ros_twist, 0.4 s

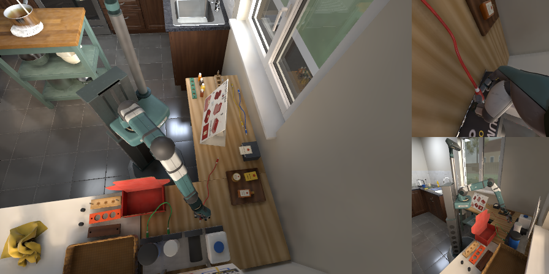R 662 -139 818, 10 -52 -85, 85 49 -20, 2, tips 18 34 106, 18 58 108, 6 45 63. Base. Camera 661 -209 2037, -23 38 -89, 78 62 6

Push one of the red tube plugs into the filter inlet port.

twist: {linear: {x: -0.156, y: -0.181, z: 0.028}, angular: {x: -0.13, y: 0.22, z: -0.08}}
gripper: {position: 0.000}
thumb: {thumb_x: 0.000, thumb_y: 0.000, thumb_z: 0.000}
index: {index_x: 0.000, index_y: 0.000, index_z: 0.000}
middle: {middle_x: 0.000, middle_y: 0.000, middle_z: 0.000}
cmd_vel: {linear: {x: 0.000, y: 0.000}, angular: {z: 0.000}}
